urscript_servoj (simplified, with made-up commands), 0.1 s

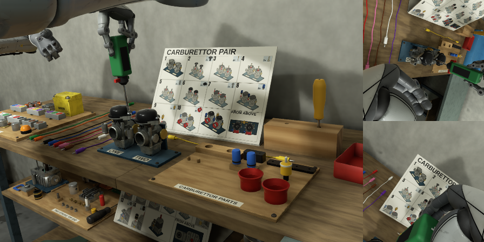R joints 91 25 -56 87 -125 98 -107, 621 95 1123, 0 0 -100, 100 0 0, 35, tips 14 21 134, 27 72 135, 8 73 134, -11 47 60. L joints 52 64 -42 52 -38 112 -129, 576 361 1159, -58 -80 18, -27 39 88, 22, tips 15 -31 134, 25 -69 136, 6 -70 135, -11 -70 131. Torso joints 731. Base. Camera -33 -636 1204, 74 60 -30, 61 -79 -8
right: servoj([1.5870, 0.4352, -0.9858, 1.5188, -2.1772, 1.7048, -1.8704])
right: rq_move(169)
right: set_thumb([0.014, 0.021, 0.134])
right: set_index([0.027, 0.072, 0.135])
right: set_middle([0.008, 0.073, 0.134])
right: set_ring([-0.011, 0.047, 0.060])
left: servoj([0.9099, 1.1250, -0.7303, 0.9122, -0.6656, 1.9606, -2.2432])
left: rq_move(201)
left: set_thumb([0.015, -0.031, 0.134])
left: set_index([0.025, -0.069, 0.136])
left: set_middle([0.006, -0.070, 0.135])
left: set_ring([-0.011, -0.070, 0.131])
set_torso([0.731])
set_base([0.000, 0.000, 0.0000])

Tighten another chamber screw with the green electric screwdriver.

right: servoj([1.5807, 0.4347, -0.9901, 1.5215, -2.1803, 1.7021, -1.8675])
right: rq_move(205)
right: set_thumb([0.013, 0.070, 0.114])
right: set_index([0.022, 0.048, 0.126])
right: set_middle([0.006, 0.051, 0.125])
left: servoj([0.9114, 1.1238, -0.7309, 0.9097, -0.6659, 1.9616, -2.2436])
left: set_thumb([0.015, -0.032, 0.135])
set_base([0.000, 0.000, 0.0002])
